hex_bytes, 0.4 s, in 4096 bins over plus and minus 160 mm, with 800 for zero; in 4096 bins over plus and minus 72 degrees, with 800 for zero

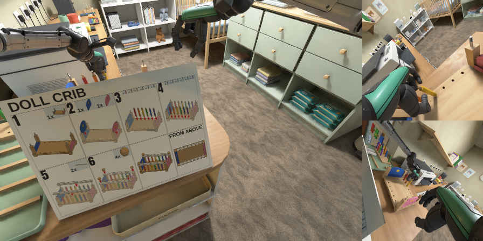R 6 199 492, -25 96 15, -81 -29 51, 34, tips 15 22 124, 24 71 125, 6 71 125, -10 40 66, -21 39 60. L -334 357 624, -1 100 5, 24 5 -97, 17, tips 17 -25 106, 17 -69 108, 7 -43 74, -10 -40 64, -22 -40 58. Base. Head 11 34. Camera 458, -3 71 70, 100 4 0

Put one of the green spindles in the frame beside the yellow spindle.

800800800800800800A688008008008008008008008008008008008008008008007C77FA5687FD7FE7E3D3180080080080080080080080080080080181180A800810800800800800800
